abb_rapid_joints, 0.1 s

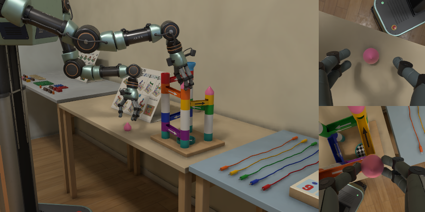R joints 58 -15 42 -2 -84 72, 721 -53 295, 26 15 -95, 50 -87 0, 32, tips 0 -26 146, 12 24 147, -12 24 146. L joints 6 2 87 17 -101 -28, 419 192 77, -14 -25 -96, -87 50 0, 75, tips 0 46 146, 12 -45 147, -12 -45 147. Torso joints 800. Base. Camera 771 -1382 566, -11 96 -26, 99 12 -1
T_ROB_R: MoveAbsJ [57.8,-15.0,42.2,-2.3,-84.0,71.5], vmax, fine, tool0;
T_ROB_R: g_MoveTo 32.2;
T_ROB_R: Set_thumb [0.0,-25.5,145.7];
T_ROB_R: Set_index [11.5,24.1,146.9];
T_ROB_R: Set_middle [-11.5,23.5,145.6];
T_ROB_L: MoveAbsJ [5.9,2.1,87.4,17.1,-101.3,-28.2], vmax, fine, tool0;
T_ROB_L: g_MoveTo 74.6;
T_ROB_L: Set_thumb [0.0,46.5,145.6];
T_ROB_L: Set_index [11.5,-45.2,146.7];
T_ROB_L: Set_middle [-11.5,-45.1,146.6];
Set_torso [800.0];
Set_base [0.0,0.0,0.0];

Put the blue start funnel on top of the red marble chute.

T_ROB_R: MoveAbsJ [57.9,-15.0,42.1,-2.3,-83.9,71.5], vmax, fine, tool0;
T_ROB_R: g_MoveTo 17.2;
T_ROB_R: Set_thumb [0.0,-18.5,143.7];
T_ROB_R: Set_index [11.5,19.1,145.9];
T_ROB_R: Set_middle [-11.5,19.5,144.6];
T_ROB_L: MoveAbsJ [5.9,2.0,85.9,16.9,-99.9,-28.7], vmax, fine, tool0;
T_ROB_L: g_MoveTo 68.9;
T_ROB_L: Set_thumb [0.0,41.5,145.6];
T_ROB_L: Set_index [11.5,-40.2,146.7];
T_ROB_L: Set_middle [-11.5,-40.2,146.5];
